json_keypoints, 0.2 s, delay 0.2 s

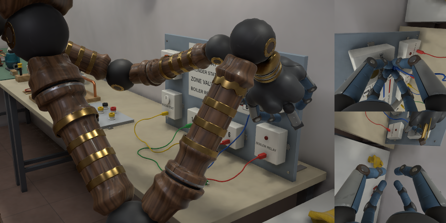R 565 -525 345, 72 23 -66, 66 -53 53, 38, tips 0 -29 179, 29 0 179, 0 28 179, -29 0 179. L 775 -272 276, 76 6 -65, -40 -74 -54, 10, tips 0 20 177, 8 4 171, -3 -10 172, -20 -6 178. Base. Camera -178 -1100 632, 54 78 -30, 82 -57 -1
{"right": {"points": [479.0, -553.5, 424.3, 545.7, -509.9, 330.0, 584.1, -540.8, 360.7], "thumb": [0.0, -29.2, 178.6], "index": [28.7, 0.1, 178.6], "middle": [0.0, 28.5, 178.5], "ring": [-28.6, -0.3, 178.7]}, "left": {"points": [683.8, -279.6, 354.1, 768.8, -283.5, 268.2, 780.9, -261.1, 284.4], "thumb": [0.0, 20.2, 177.0], "index": [7.5, 4.2, 171.3], "middle": [-3.0, -9.6, 172.3], "ring": [-19.6, -5.9, 177.7]}, "base": [0.0, 0.0, 0.000]}

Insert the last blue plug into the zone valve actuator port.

{"right": {"points": [477.7, -553.4, 424.7, 544.6, -509.8, 330.6, 582.8, -540.7, 361.2], "index": [29.1, 0.4, 178.5], "middle": [0.2, 28.2, 178.9], "ring": [-28.6, -0.4, 178.7]}, "left": {"points": [659.8, -278.3, 359.1, 740.2, -291.0, 266.9, 761.7, -251.1, 295.9], "thumb": [0.0, 28.4, 177.6], "index": [24.6, 1.0, 176.9], "middle": [-0.9, -25.7, 176.9], "ring": [-29.4, -0.7, 178.2]}, "base": [-0.5, 0.1, -0.001]}
